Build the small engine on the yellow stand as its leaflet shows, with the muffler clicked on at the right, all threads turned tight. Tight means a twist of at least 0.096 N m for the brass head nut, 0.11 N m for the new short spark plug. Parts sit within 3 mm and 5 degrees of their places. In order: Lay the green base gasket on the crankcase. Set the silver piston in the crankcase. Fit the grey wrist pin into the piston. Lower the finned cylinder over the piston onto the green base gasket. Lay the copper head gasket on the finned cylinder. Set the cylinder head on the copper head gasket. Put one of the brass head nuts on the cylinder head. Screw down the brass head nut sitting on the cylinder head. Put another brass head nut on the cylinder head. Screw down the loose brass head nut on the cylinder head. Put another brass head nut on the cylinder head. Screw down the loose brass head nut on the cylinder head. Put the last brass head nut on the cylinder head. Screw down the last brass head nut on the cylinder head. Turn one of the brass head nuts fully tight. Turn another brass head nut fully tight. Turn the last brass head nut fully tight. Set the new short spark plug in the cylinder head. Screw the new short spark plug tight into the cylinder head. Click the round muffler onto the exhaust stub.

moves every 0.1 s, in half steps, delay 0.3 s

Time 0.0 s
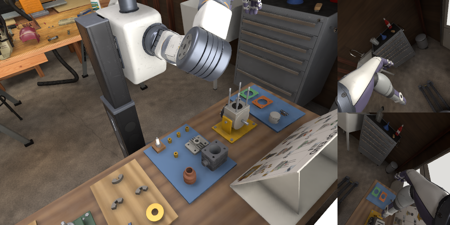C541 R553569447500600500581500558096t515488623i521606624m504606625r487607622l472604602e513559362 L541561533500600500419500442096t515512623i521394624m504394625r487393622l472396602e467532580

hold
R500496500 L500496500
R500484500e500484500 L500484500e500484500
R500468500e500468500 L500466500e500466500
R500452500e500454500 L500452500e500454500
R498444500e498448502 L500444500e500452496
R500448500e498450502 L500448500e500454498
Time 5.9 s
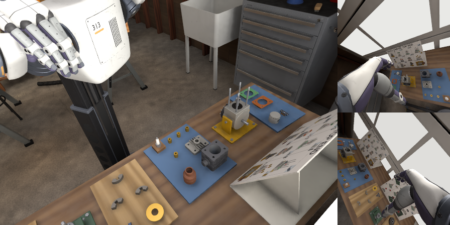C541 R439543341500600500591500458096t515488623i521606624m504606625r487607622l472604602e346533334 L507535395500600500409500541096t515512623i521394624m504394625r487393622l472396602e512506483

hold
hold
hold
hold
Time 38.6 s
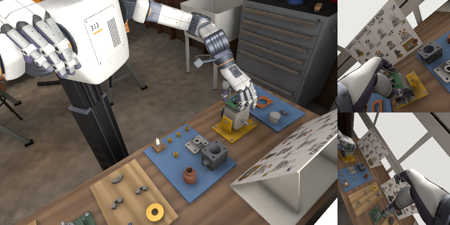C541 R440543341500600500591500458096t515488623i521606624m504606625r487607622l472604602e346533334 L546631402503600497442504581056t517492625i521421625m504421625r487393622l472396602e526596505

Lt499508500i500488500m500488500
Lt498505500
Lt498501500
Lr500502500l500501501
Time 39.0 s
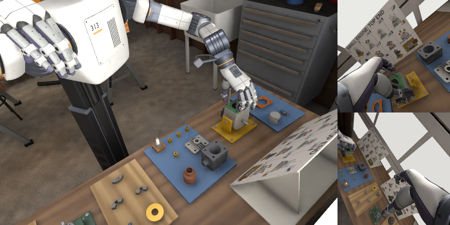C541 R440543341500600500591500458096t515488623i521606624m504606625r487607622l472604602e346533334 L546631402503600497442504581066t517496625i521415625m505415626r487393622l472396602e526596505

Lt499499500r500505500l500503502
Lr500506500l501505503
Lr500507500l501506503
Lr500508500l501507503
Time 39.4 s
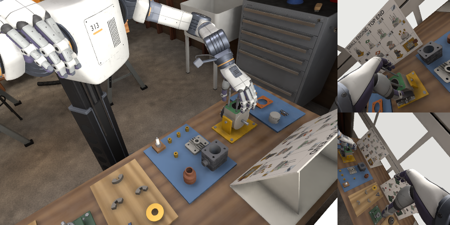C541 R440543341500600500591500458096t515488623i521606624m504606625r487607622l472604602e346533334 L546631402503600497442504581074t515498625i521409625m504408625r488397622l472398603e526596505

Lr500508500l500506503
L500486500t500497500i500505500m500505500r500508500l500506503
L500458500r500504500l500507502
L500434500i500505500m500505500r500504500l500503501
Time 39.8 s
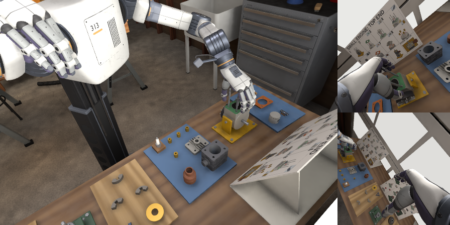C541 R440543341500600500591500458096t515488623i521606624m504606625r487607622l472604602e346533334 L546631402503600497442504581074t515498625i521409625m504408625r488406622l473405607e526596505

L500424500t500497500r500504500l500503501
L510426500
L532430505t500501500e516456496
L560444510500502502500t500497500i500503500m500502500
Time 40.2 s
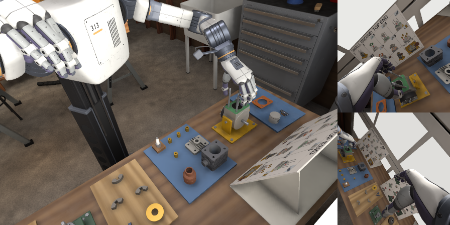C541 R440543341500600500591500458096t515488623i521606624m504606625r487607622l472604602e346533334 L546620402503600497442504581065t515494625i521414625m504414625r488412622l472410609e528592504

L586458516502504502500t500498500i500501500m499500500
L600488517502506502500t500496500i500502500m500501500
L600524517t500500499i500498500m500499500
L586560514500504500500
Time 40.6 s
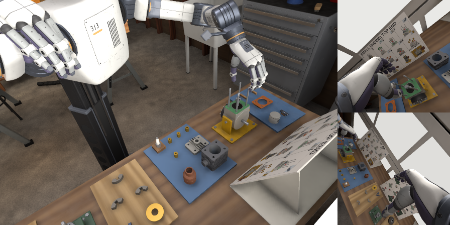C541 R440543341500600500591500458096t515488623i521606624m504606625r487607622l472604602e346533334 L559607404502600498444503583061t515492625i521416625m504415625r488413622l473412610e530584504

L566584512t500501500
L554598507500502500500
L550602507500502500500
L548602507
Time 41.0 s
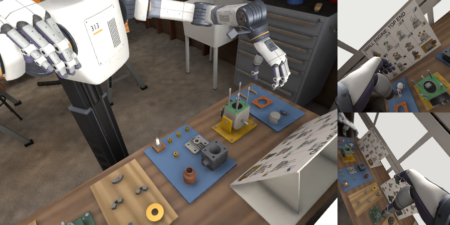C541 R440543341500600500591500458096t515488623i521606624m504606625r487607622l472604602e346533334 L574617407501600498446502584062t515492624i521415625m504414625r488413622l473412610e530586502

L548602507500502498500
L542590507500502498500e493522476
L534570507
L522544505
